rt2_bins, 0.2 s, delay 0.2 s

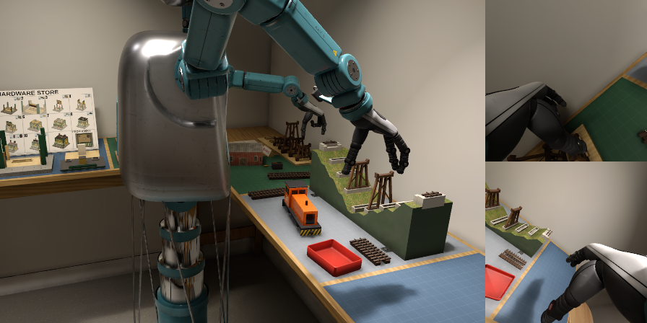R 372 -428 307, 0 0 -100, 100 0 0, 96, tips 15 -12 123, 21 106 124, 4 106 125. L 593 424 150, 1 0 -100, -99 -14 -1, 53, tips 15 0 124, 15 -92 125, 6 -43 74. Base. Camera -95 -1207 608, 22 92 -32, 97 -23 2

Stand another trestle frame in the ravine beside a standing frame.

0 128 128 128 128 128 128 0 128 128 128 128 128 128 128 128 128 125 141 118 128 128 128 116 128 128 128 128 128 128 128 128 128 128 128 128
